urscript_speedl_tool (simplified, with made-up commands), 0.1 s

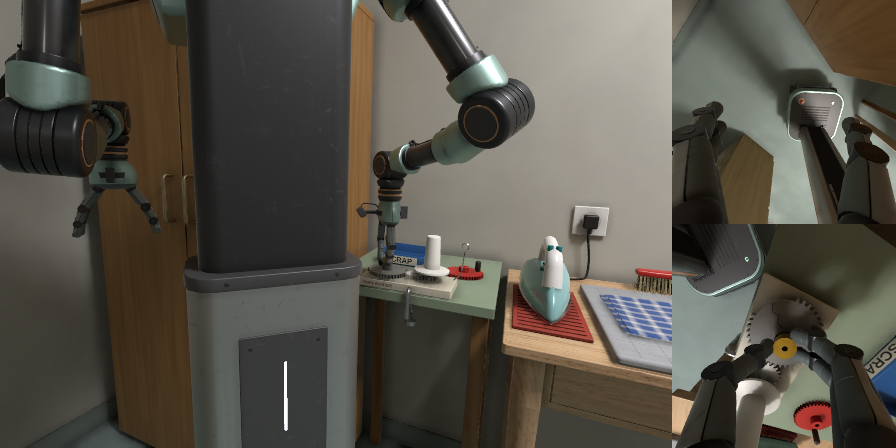R 137 246 931, 0 100 0, -4 0 100, 17, tips 0 -18 146, 12 15 146, -12 17 146. L -475 156 800, 0 100 0, 94 0 34, 126, tips 0 75 145, 12 -74 147, -12 -74 147. Base. Camera 315, 0 17 99, 100 -2 0

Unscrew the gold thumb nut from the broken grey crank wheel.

right: speedl(in_tool([0.000, 0.000, 0.000, 0.00, 0.00, -2.04]), a=5)
right: rq_move(250)
right: set_thumb([0.000, 0.000, 0.000])
right: set_index([0.000, 0.000, 0.000])
right: set_middle([0.000, 0.000, 0.000])
left: speedl(in_tool([0.000, 0.000, 0.000, 0.00, 0.00, 0.00]), a=5)
left: rq_move(0)
left: set_thumb([0.000, 0.000, 0.000])
left: set_index([0.000, 0.000, 0.000])
left: set_middle([0.000, 0.000, 0.000])
set_base([0.000, 0.000, 0.00])
